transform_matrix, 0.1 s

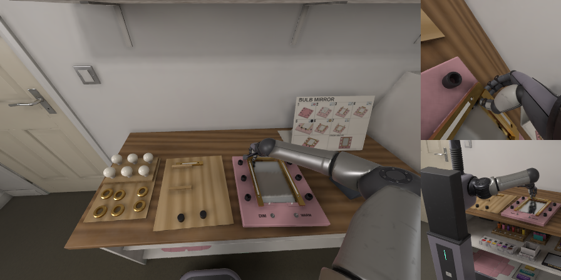R 590 -247 46, 2 -7 -100, 100 -3 2, 15, tips 13 26 104, 20 53 105, 5 53 105, -8 36 47. Base. Head -3 43. Camera 134 -6 600, 73 -4 -68, -5 -100 0
matrix: 0.027 0.999 0.017 0.590 0.997 -0.025 -0.075 -0.247 -0.075 0.019 -0.997 0.046; gripper: 0.015; thumb: 0.013 0.026 0.104; index: 0.020 0.053 0.105; middle: 0.005 0.053 0.105; ring: -0.008 0.036 0.047
base: 0.000 0.000 0.000
head: -0.050 0.749

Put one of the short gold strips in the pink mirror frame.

matrix: 0.027 0.999 0.017 0.589 0.997 -0.025 -0.076 -0.246 -0.075 0.019 -0.997 0.044; gripper: 0.002; thumb: 0.013 0.025 0.104; index: 0.020 0.054 0.105; middle: 0.005 0.054 0.105
